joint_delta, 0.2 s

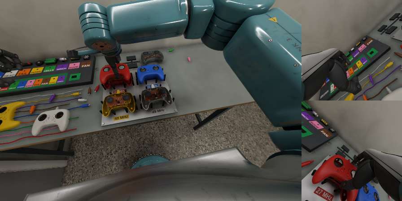R joints 114 2 -95 89 62 -85 92, 564 65 93, -1 0 -100, 100 -5 -1, 41, tips 15 8 124, 16 83 125, 6 44 63. L joints 114 82 -85 116 76 -72 36, 528 390 142, 0 0 -100, -100 -1 0, 28, tips 16 -17 107, 16 -77 108, 6 -43 74. Torso joints 166. Base. Camera 198 -12 401, 50 -10 -86, -19 -98 0

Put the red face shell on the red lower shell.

R500498495500497506505485t501520498i501481498m500500500 L501501501500502499499499t500500500i500500500m500500500 T499 B500500500
